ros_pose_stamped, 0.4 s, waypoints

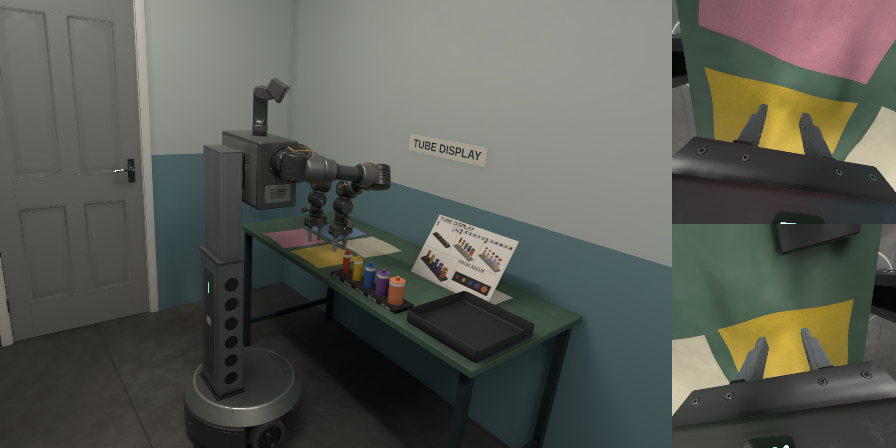R 425 -114 877, -1 0 -100, -100 -3 1, 46. L 421 95 858, -1 0 -100, 100 2 -1, 45. Base. Camera -842 -1748 1636, 58 76 -30, 81 -58 7
right_pose: {position: {x: 0.4249, y: -0.1139, z: 0.8775}, orientation: {x: 0.717, y: -0.697, z: -0.002, w: 0.002}}
right_gripper: {position: 0.0465}
left_pose: {position: {x: 0.4213, y: 0.0945, z: 0.8584}, orientation: {x: -0.698, y: -0.716, z: 0.003, w: 0.001}}
left_gripper: {position: 0.0454}
base: {forward: 0.0000, left: 0.0000, turn_left: 0.000}

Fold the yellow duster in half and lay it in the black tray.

right_pose: {position: {x: 0.4257, y: -0.1126, z: 0.8129}, orientation: {x: 0.717, y: -0.697, z: 0.001, w: 0.000}}
left_pose: {position: {x: 0.4203, y: 0.0968, z: 0.8120}, orientation: {x: -0.698, y: -0.716, z: 0.003, w: 0.000}}
